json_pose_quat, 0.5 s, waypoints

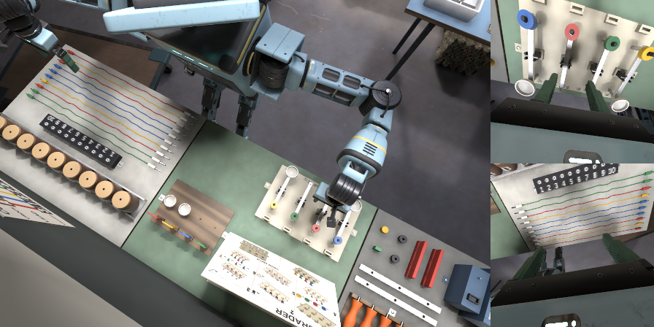R 362 -338 380, 0 0 -100, 0 -100 0, 110. L 308 597 137, 1 1 -100, -2 -100 -1, 55. Base. Camera 584 440 1107, -27 -15 -95, -48 88 0
{"right": {"position": [0.362, -0.338, 0.380], "rotation": [0.001, -1.000, 0.000, 0.000], "gripper": 0.110}, "left": {"position": [0.308, 0.597, 0.137], "rotation": [0.005, -1.000, 0.008, -0.005], "gripper": 0.055}, "base": [0.000, 0.000, 0.000]}

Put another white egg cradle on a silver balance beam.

{"right": {"position": [0.362, -0.337, 0.381], "rotation": [0.001, -1.000, 0.000, -0.001]}, "left": {"position": [0.403, 0.426, 0.132], "rotation": [0.002, -1.000, 0.008, -0.006]}}
